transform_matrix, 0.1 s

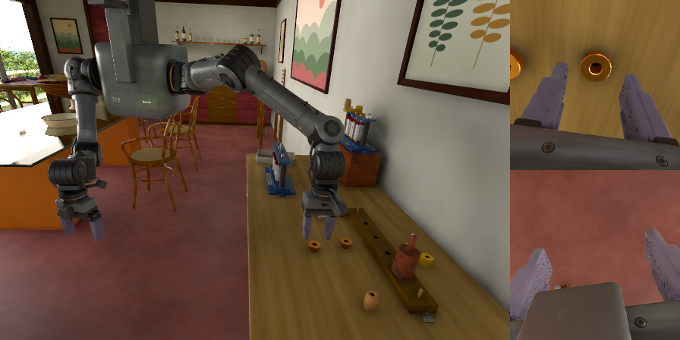R 461 42 784, 0 0 -100, 0 -100 0, 94. L 373 738 859, 0 0 -100, 26 -97 0, 51. Base. Camera 995 685 1303, -90 -19 -40, -22 97 4
right matrix: 1.000 0.000 0.000 0.461 0.000 -1.000 0.000 0.042 0.000 0.000 -1.000 0.784; gripper: 0.094
left matrix: 0.966 0.259 -0.003 0.373 0.259 -0.966 -0.003 0.738 -0.004 0.002 -1.000 0.859; gripper: 0.051
base: 0.000 0.000 0.000

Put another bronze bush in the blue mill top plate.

left matrix: 0.966 0.258 -0.003 0.373 0.258 -0.966 -0.002 0.738 -0.004 0.001 -1.000 0.857
